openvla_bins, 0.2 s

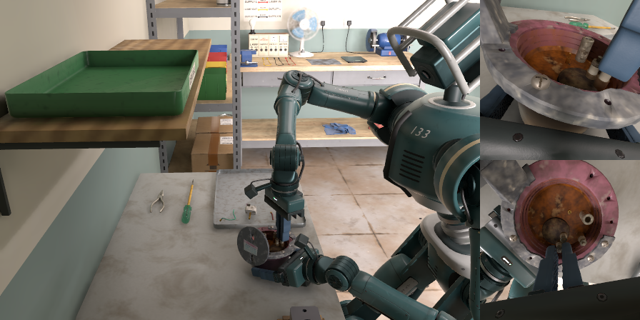R 108 187 1096, 1 92 39, -45 -34 83, 7. L 76 260 1118, -73 3 68, 64 -32 70, 99. Base. Camera 703, -1 -92 -39

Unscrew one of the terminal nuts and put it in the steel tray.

128 128 127 129 172 147 52 128 128 128 128 128 128 206 128 128 128
